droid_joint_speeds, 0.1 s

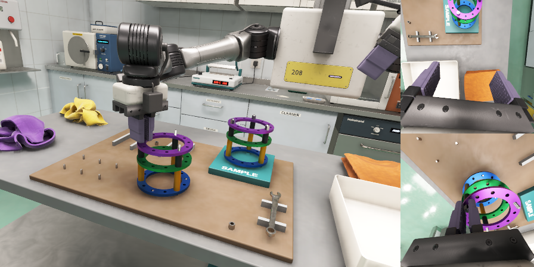R joints 70 40 -57 70 -111 102 137, 637 -351 131, 0 0 -100, -92 40 0, 9. L joints 76 31 -52 115 -80 97 -18, 435 65 295, -7 -44 -89, -98 19 -1, 94. Torso joints 338. Camera 1055 -87 317, -89 -29 -34, -34 94 8

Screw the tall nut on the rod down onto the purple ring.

[-0.01, 0.00, 0.01, 0.00, -0.01, 0.00, 0.18, 0.82, 0.00, 0.00, 0.00, 0.00, 0.00, 0.00, 0.00, 0.00, 0.000]
